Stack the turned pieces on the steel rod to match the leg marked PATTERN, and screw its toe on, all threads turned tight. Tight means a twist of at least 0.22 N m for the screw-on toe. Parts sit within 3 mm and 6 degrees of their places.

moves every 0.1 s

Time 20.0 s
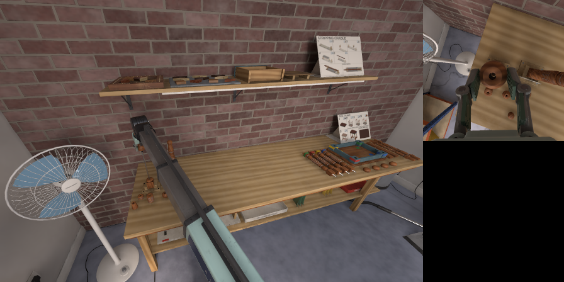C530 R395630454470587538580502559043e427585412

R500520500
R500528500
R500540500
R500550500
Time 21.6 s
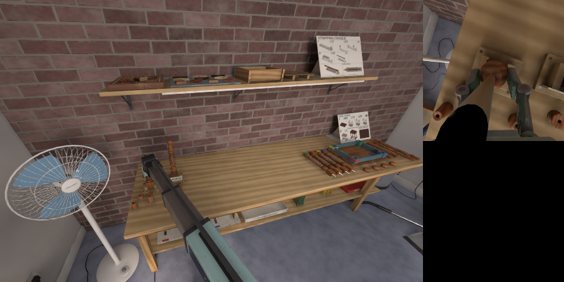C530 R395688454470587538580502559043e427638412

hold
hold
hold
hold
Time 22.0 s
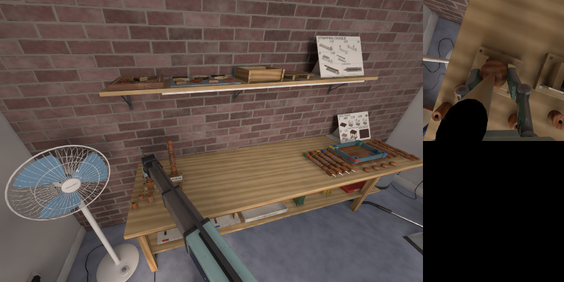C530 R395689454470587539580502559043e427638412

hold
hold
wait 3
R504500494
R510500487
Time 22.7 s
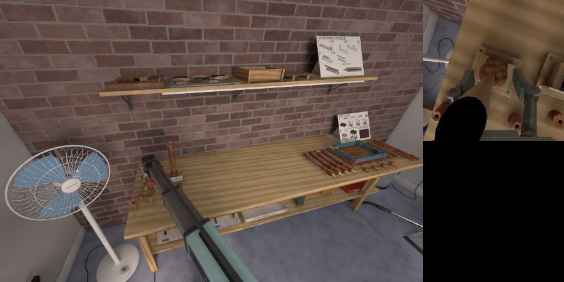C530 R396689453470587539580502559061e428638411

R520501476
R529504468500501500500
R539509463
R545513463501502500500
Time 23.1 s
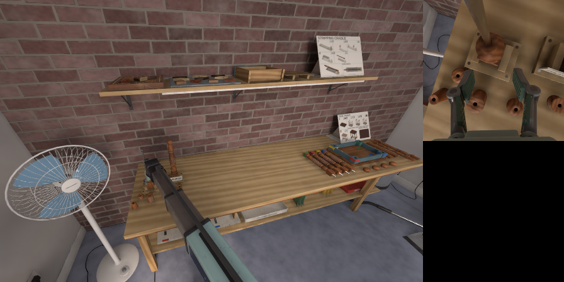C530 R402689446470587539581502559061e436639402

R550518466501503499500
R551522469501504499500
R547528476
R539532483501503499500
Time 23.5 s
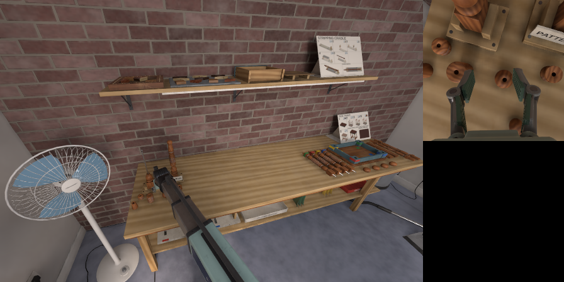C530 R420696434472587541583501556061e450645390

R523536494
R509535504
R499530509
R496523510
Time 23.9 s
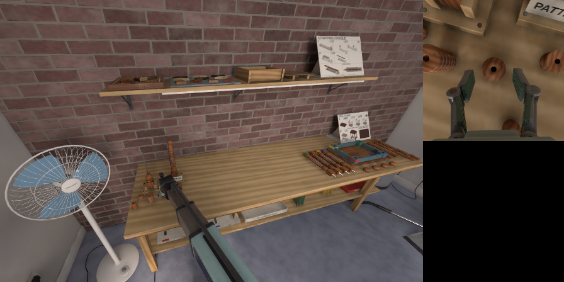C530 R425708434473587542584500555061e454655389

R496515506
hold
hold
R500500500
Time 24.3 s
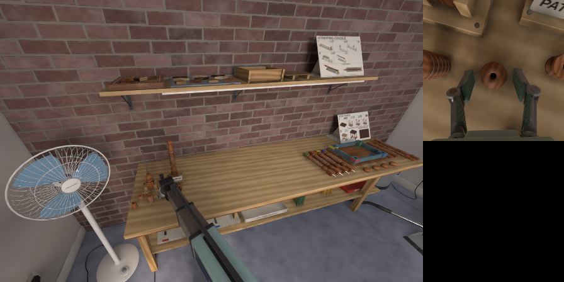C530 R424711435473587542584500555061e453658391

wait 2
R500500500500500500460
R500500500500500500460
R500500500500500500460
R500500500500500500460
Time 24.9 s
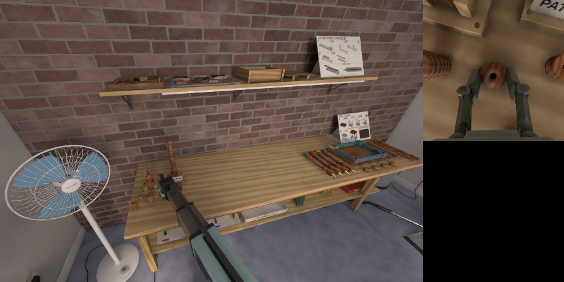C530 R425711435473587542584500555040e453658391

R500500500500500500490
R500500500500500500490
R500495500500500500490
R500487500
R499472501
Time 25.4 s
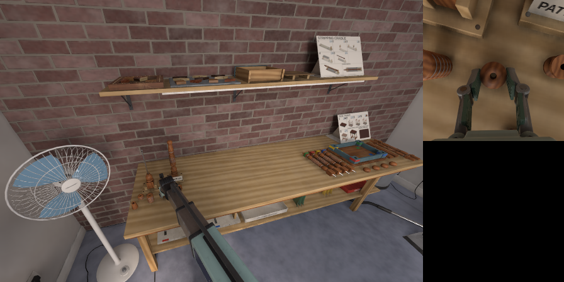C530 R425709435473587542584500555040e453657391

R497456502
R493443504
R489436507500499500500
R486433509
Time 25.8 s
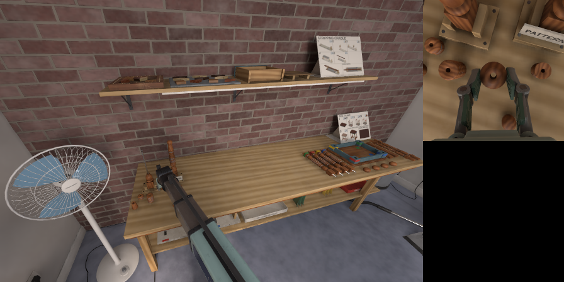C530 R422691436473587542583500555040e452642392

R484432510500498500500
R483432511
R483432511500498500500
R483432511
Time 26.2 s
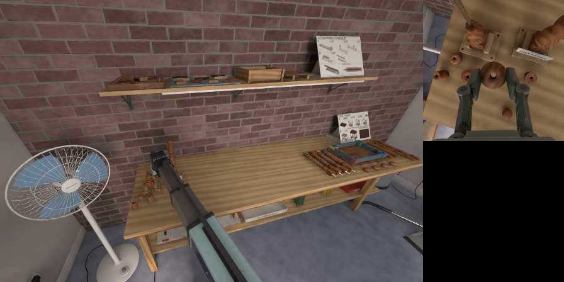C530 R417668440472587541582499557040e447623395

R483431511500498501500
R483431511
R483431511500498500500
R482433511
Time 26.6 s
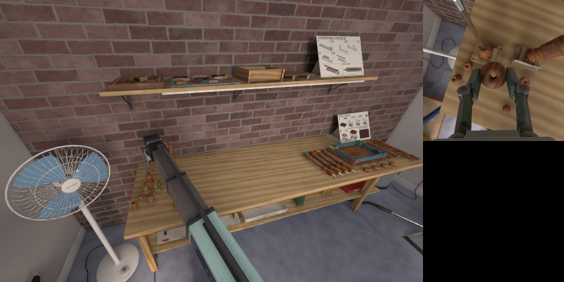C530 R411646444471587541581500558040e442603400

R480434512500498500500
R475441516
R468453521
R466469523
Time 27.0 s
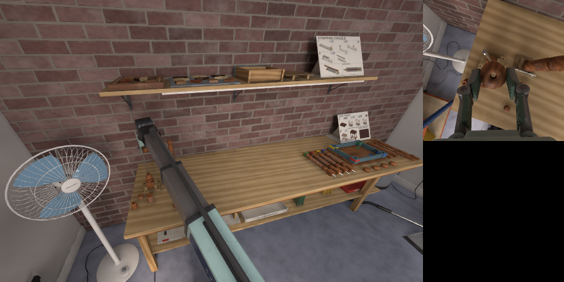C530 R402627449470587540580500559040e435585406

R468483521
R477493515
R486498508
hold
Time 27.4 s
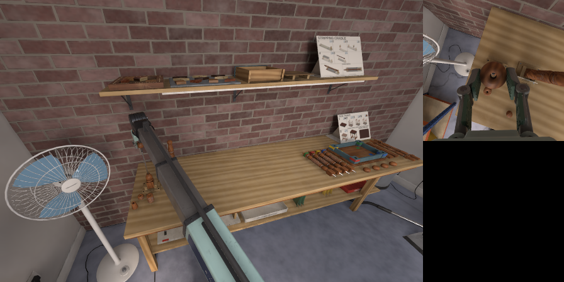C530 R395624454471587540581500559040e427581412

hold
R500500500
hold
R500501500
R500505500
R500510500
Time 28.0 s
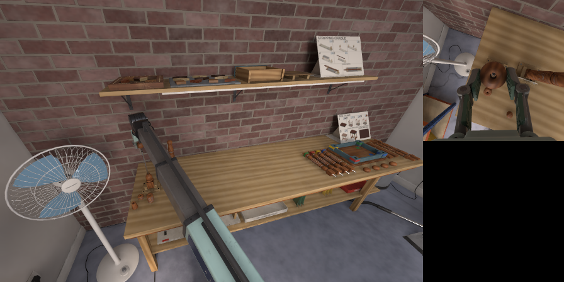C530 R395625454470587540580500559040e426582412

R500514500
R500514500
R500514500
R500514500
